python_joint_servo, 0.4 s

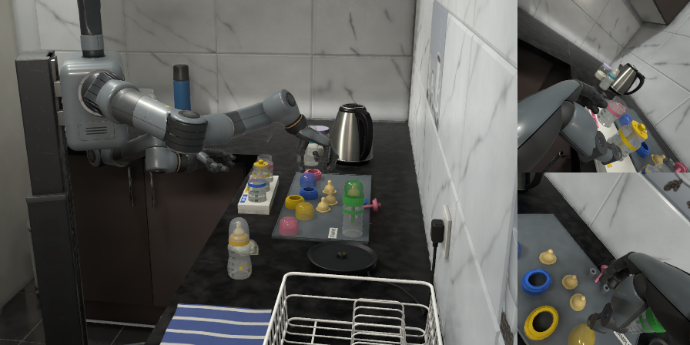R joints 52 65 -57 106 47 -65 61, 653 -221 146, 0 1 -100, 100 -4 0, 57, tips 16 10 123, 27 83 124, 6 84 124, -13 40 67. L joints -8 13 -59 128 107 80 -35, 428 -19 109, 89 -37 -26, -38 -93 0, 68, tips 16 -4 124, 27 -88 125, 6 -89 125, -13 -40 67. Torso joints 718. Base. Camera 124 -1929 727, 20 93 -32, 98 -21 -1
right.servo_j([0.909, 1.134, -0.989, 1.857, 0.817, -1.133, 1.060])
right.gripper.move(0.057)
right.move_thumb(0.016, 0.010, 0.123)
right.move_index(0.027, 0.083, 0.124)
right.move_middle(0.006, 0.084, 0.124)
right.move_ring(-0.013, 0.040, 0.067)
left.servo_j([-0.139, 0.225, -1.038, 2.229, 1.875, 1.395, -0.612])
left.gripper.move(0.068)
left.move_thumb(0.016, -0.004, 0.124)
left.move_index(0.027, -0.088, 0.125)
left.move_middle(0.006, -0.089, 0.125)
left.move_ring(-0.013, -0.040, 0.067)
torso.move(0.718)
base.move(0.000, 0.000, 0.000)

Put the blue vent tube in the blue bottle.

right.servo_j([0.961, 1.098, -0.992, 1.527, 0.967, -0.972, 0.772])
right.move_index(0.027, 0.083, 0.125)
right.move_ring(-0.013, 0.040, 0.066)
left.servo_j([-0.139, 0.224, -1.038, 2.230, 1.875, 1.396, -0.614])
left.move_index(0.028, -0.089, 0.125)
left.move_ring(-0.013, -0.040, 0.066)
torso.move(0.717)
